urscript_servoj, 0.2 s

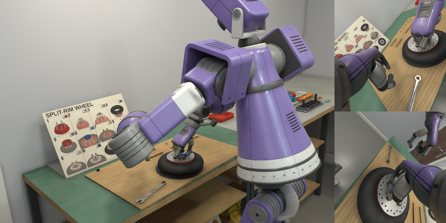R joints 66 36 -91 113 49 -46 -7, 329 14 67, 13 -5 -99, 7 100 -5, 2, tips 18 35 106, 18 59 108, 7 44 68, -10 40 61. L joints 25 66 -40 129 39 -52 27, 357 196 122, 0 0 -100, -86 51 0, 9, tips 17 -30 106, 18 -64 108, 6 -43 74, -10 -40 66. Torso joints 516. Base. Camera -591 967 709, 69 -65 -31, -70 -71 -5
servoj([1.1554, 0.6340, -1.5932, 1.9776, 0.8613, -0.8094, -0.1196]) # right
rq_move(250) # right
set_thumb([0.018, 0.035, 0.106]) # right
set_index([0.018, 0.059, 0.108]) # right
set_middle([0.007, 0.044, 0.068]) # right
set_ring([-0.010, 0.040, 0.061]) # right
servoj([0.4301, 1.1516, -0.6894, 2.2544, 0.6860, -0.9043, 0.4684]) # left
rq_move(232) # left
set_thumb([0.017, -0.030, 0.106]) # left
set_index([0.018, -0.064, 0.108]) # left
set_middle([0.006, -0.043, 0.074]) # left
set_ring([-0.010, -0.040, 0.066]) # left
set_torso([0.516])
set_base([0.000, 0.000, 0.0000])

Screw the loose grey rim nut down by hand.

servoj([0.9016, 0.6370, -1.4222, 2.0894, 0.3699, -0.9864, 0.4204]) # right
rq_move(255) # right
set_thumb([0.019, 0.043, 0.102]) # right
set_index([0.020, 0.049, 0.104]) # right
set_middle([0.007, 0.044, 0.067]) # right
set_ring([-0.010, 0.041, 0.059]) # right
rq_move(231) # left
set_middle([0.006, -0.044, 0.074]) # left
set_base([0.000, 0.000, -0.0001])
